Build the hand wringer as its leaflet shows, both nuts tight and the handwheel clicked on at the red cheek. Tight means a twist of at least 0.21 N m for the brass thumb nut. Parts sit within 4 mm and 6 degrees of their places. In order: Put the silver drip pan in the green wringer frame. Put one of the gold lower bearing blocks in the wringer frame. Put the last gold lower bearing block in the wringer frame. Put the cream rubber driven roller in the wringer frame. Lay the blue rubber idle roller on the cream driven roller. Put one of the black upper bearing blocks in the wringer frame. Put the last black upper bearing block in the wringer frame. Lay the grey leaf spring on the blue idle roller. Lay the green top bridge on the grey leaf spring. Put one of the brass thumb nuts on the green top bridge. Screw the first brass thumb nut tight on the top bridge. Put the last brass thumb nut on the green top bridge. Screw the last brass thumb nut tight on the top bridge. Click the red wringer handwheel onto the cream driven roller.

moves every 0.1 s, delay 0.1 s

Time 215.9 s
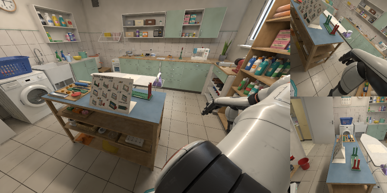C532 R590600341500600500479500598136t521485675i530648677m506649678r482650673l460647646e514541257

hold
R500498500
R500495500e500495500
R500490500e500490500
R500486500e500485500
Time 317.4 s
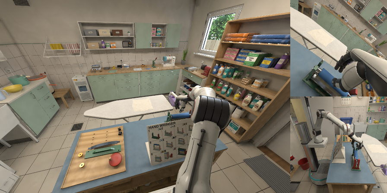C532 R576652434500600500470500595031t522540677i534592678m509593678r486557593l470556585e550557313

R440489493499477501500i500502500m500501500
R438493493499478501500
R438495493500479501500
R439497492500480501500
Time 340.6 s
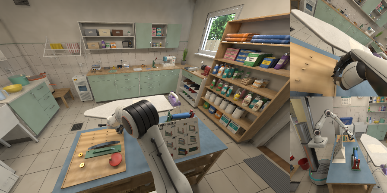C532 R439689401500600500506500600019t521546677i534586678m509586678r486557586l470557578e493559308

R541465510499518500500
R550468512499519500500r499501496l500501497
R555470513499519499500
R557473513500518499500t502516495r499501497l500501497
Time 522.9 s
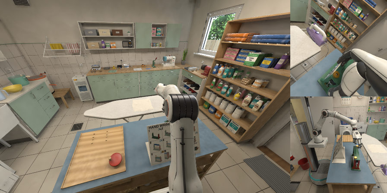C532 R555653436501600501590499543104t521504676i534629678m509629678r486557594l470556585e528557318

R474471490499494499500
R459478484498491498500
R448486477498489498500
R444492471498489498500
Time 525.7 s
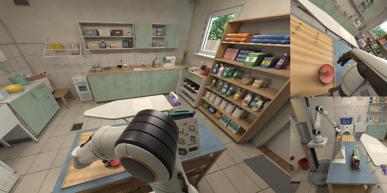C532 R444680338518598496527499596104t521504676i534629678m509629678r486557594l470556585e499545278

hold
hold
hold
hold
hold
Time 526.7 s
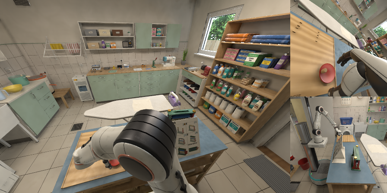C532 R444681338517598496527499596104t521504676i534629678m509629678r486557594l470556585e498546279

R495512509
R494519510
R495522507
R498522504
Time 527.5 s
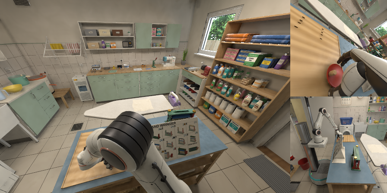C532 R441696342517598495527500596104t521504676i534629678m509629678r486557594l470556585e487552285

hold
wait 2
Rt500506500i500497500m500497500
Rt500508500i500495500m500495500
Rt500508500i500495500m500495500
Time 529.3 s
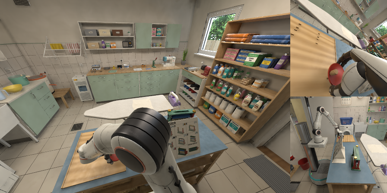C532 R443683345512599496527501596088t521513676i534622678m509622678r486558585l470557577e496547282

R524453529500498508500r499501496l500501497
R526455534501498509500
R528459537501499509500
R529461538501499508500r500502498l500501499
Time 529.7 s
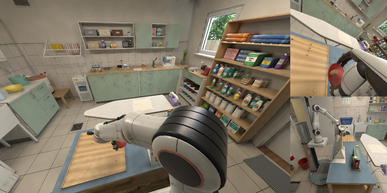C532 R452663359500600496523504597088t521513676i534622678m509622678r486558581l469558573e516541275

R531464540502499508500
R532466541502499508500
R533469543502499509500
R533472543502498509500
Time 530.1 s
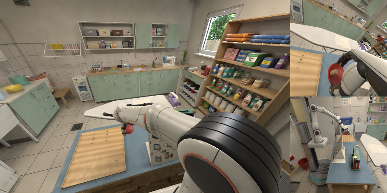C532 R465648377487599496520506598088t521513676i534622678m509622678r486560580l469559573e525539270

R532476541502498509500
R530479539502499508500
R527483535502500508500
R524487530502500507500
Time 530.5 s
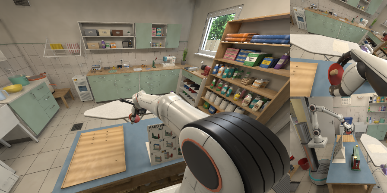C532 R477639394474596497516508598088t521513676i534622678m509622678r486560580l469559573e526539271

R520490524502499506500
R516492520502499506500
R514493517
R512493513501500503500
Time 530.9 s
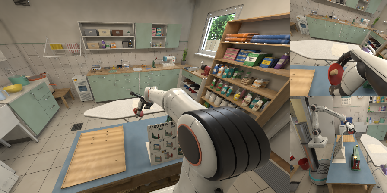C532 R484634405465593498514508599088t521513676i534622678m509622678r486560580l469559573e526540276

R506495507
hold
R500499499
hold
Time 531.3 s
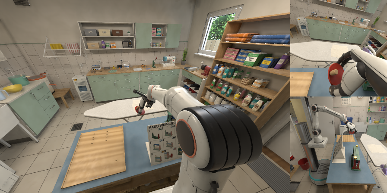C532 R486633408463593498513508599088t521513676i534622678m509622678r486560580l469559573e526540279

hold
hold
R501499498
hold
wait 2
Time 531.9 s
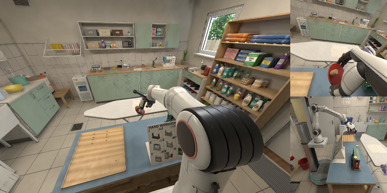C532 R486633407463593498514507599088t521513676i534622678m509622678r486560580l469559573e526540278

B500498500
B500491500
R501499499 B499480501
B498469501
B497460501
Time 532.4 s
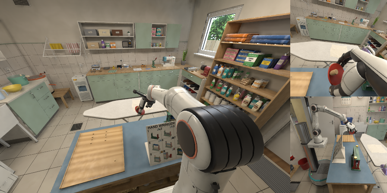C532 R486633408463593498514507599088t521513676i534622678m509622678r486560580l469559573e527540278

B497453501
B497446501
B497440501
B497435502
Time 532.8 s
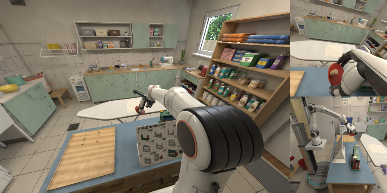C532 R486633408463593498514507599088t521513676i534622678m509622678r486560580l469559573e527540279

B497433502
B496433501
B496433501
B496435502
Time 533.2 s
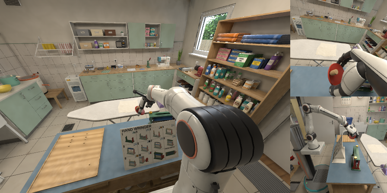C532 R486633407463593498514508599088t521513676i534622678m509622678r486560580l469559573e526540278

B497439502
Rt500519499i500491500r500501499 B497445501
B497452501
B498460501
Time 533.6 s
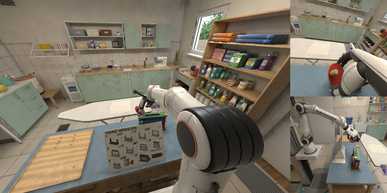C532 R486633407463593498513508599088t521513676i534622678m509622678r486560580l469559573e526540278

B499470501
B499480500
B499490500
hold
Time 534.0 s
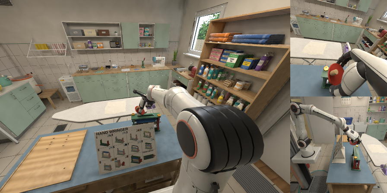C532 R486633407462593498513508599088t520513676i535622678m509622678r486561579l469559572e526540278

hold
hold
hold
R508492500500500501500
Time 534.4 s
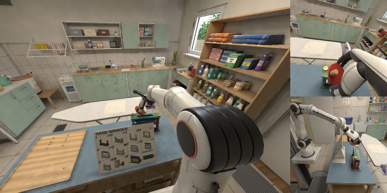C532 R486633407463593498514508599088t520513676i535622678m509622678r486561579l469559572e527540278

R515485501500500502500
R521478503501499506500
R525474505501498509500
R534470507501497513500t502520499i499491500
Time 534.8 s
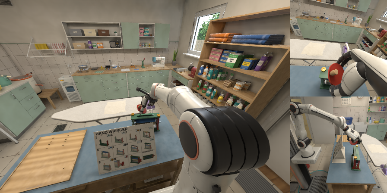C532 R491628408459591498513508599088t520513676i535622678m509622678r486561579l469559572e528540277

R541469509501497516500
R549474511501497518500
R552484513501497519500
R555499515501496519500
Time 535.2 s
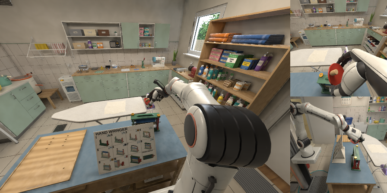C532 R506616412441580497506508599087t521513677i534622678m509622678r486561579l469559572e531541281

R554513515501496519500
R549527513501497518500
R543536511501498517500
R536543509501498515500
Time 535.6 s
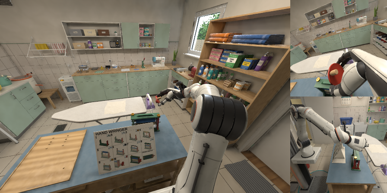C532 R525617418423564495499507600087t521513677i534622678m509622678r486561579l469559572e543547299

R532548509500498514500
R527551508500499513500
R522552506501499511500
R518553504501499510500
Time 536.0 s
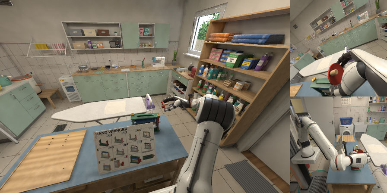C532 R541638423411544492493505600087t521513677i534622678m509622678r486561579l469559572e558562316

R515553504500499510500
R512554503500499510500
R509555503501499509500
R505551502501499509500
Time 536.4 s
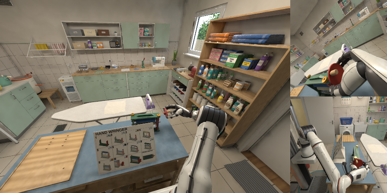C532 R548661425405530489490503599087t521513677i534622678m509622678r486561579l469559572e570583329

R501547501500499508500
R496539500500500506500
R492531499500501504500
R489520498
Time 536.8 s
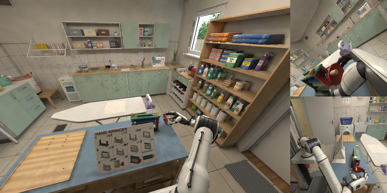C532 R549681426403518487487501599087t521513677i534622678m509622678r486561579l469559572e575605336

R488510498t503519499
R491503499
hold
R500498499
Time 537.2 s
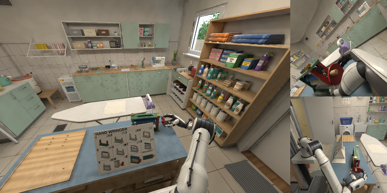C532 R545687426402517488488501599088t522513677i534622678m509622678r486561579l469559572e574608338

hold
hold
hold
R499498499
R498498499
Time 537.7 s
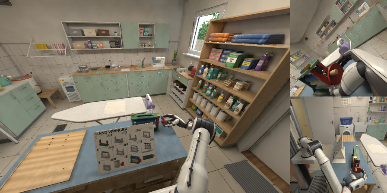C532 R545687426402517488488501599088t522513677i534622678m509622678r486561579l469559572e574608338

hold
hold
hold
R498498498501499500500
R497498497501498499500
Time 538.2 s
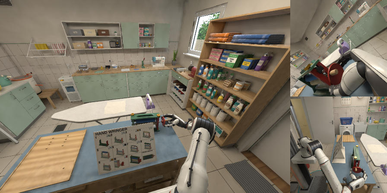C532 R544687426402517488488501599088t522513677i534622678m509622678r486561579l469559572e574608338

R496498496501498499500t501519499
R495498497
R495499498
R495499498
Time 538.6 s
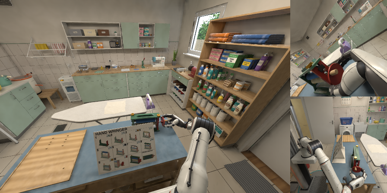C532 R543687425403518486486500599088t522513677i534622678m509622678r486561579l469559572e574607338

R496499498
R496498499
R495498499
R495499498
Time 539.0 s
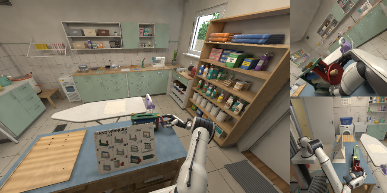C532 R541687425403518486486500599088t522513677i534622678m509622678r486561579l469559572e573607339

R496499498
R496499499
R497499499
R497499498
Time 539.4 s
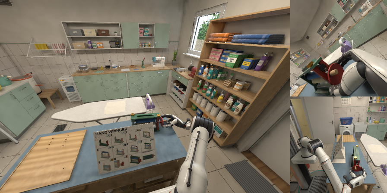C532 R540687425403518486486500599088t522513677i534622678m509622678r486561579l469559572e572606339

R497498498
R497498498
R497499499
R497499499
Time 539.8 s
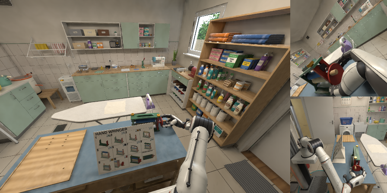C532 R539687424403518486486500599088t521513677i534622678m509622678r486561579l469559572e572605339

R497498499
R497498498
hold
R497499498
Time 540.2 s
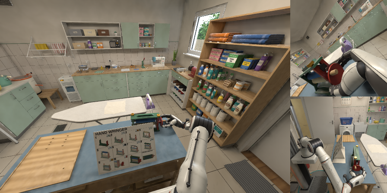C532 R538687424403518486486500599087t521513677i534622678m509622678r486561579l469559572e571605339

hold
R499499499
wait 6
R500498499
R501498499
R503499499
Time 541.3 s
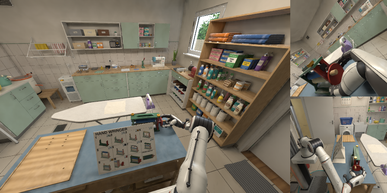C532 R538687424403518486486500599087t521513677i534622678m509622678r486561579l469559572e571605339

R504499499
R504498500
hold
Rt500519499i498491500m500491500
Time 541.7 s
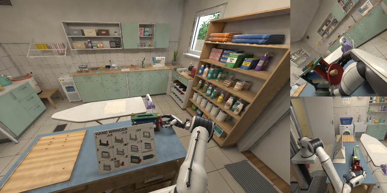C532 R539687425403518486486500599087t522513677i535622678m509622678r486561579l469559572e572605339

hold
R503499499t500515499i499493500m500494500
R501499499t500505500i500498500m500498500
R499499499t500499500i501500500m500500499
Rt500499500i500501500m500501499
R499499499t501498500i500502500m500502500
Rt500498500i500503500m500503500
Rt500493500i500506500m500506500r500499502l500499502
Rm500504500l500500504
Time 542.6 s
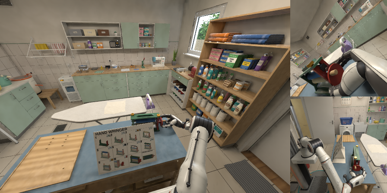C532 R538687425403518486486500599093t522510677i535624678m508625678r486561579l469559572e571605339

Ri499502500r500497509l500499505
Rt500499500i499500500r500498506l501497508
R501499499
R506499499r500498504l501499503
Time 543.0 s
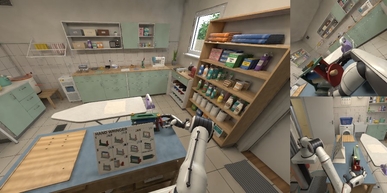C532 R538687425403518486486500599103t521504677i534629678m509629678r486558585l468558577e571605339

R513498500r500498504l501500502
R521496501r500499504l501500502
R526493502r500500503
R529485503r500501502l500499502
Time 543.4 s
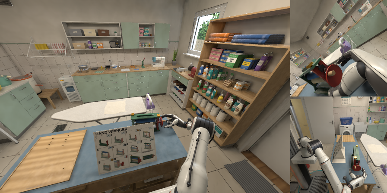C532 R544686425403518486486500599103t521504677i534629678m509629678r486556591l470556583e574607338

R527477503r500501502
R519472501
R511471500
R505473500
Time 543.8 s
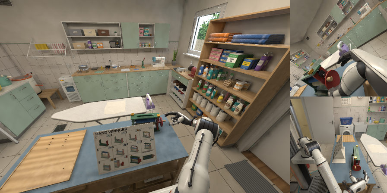C532 R555678426403518486486500599103t521504677i534629678m509629678r486557594l469555585e577607336

R503479500
R501488499
hold
hold
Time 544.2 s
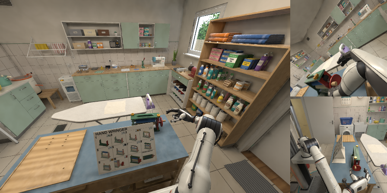C532 R557669427403518486486500599103t521504677i534629678m509629678r486557594l469555585e577602334

hold
hold
hold
hold
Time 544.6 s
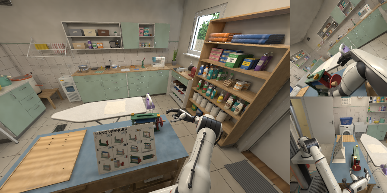C532 R557669427403518486486500599103t521504677i534629678m509629678r486557594l469555585e577602334

hold
hold
hold
hold
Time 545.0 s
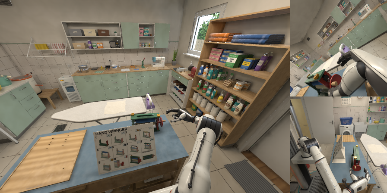C532 R557669427403518486486500599103t521504677i534629678m509629678r486557594l469555585e577602334

done
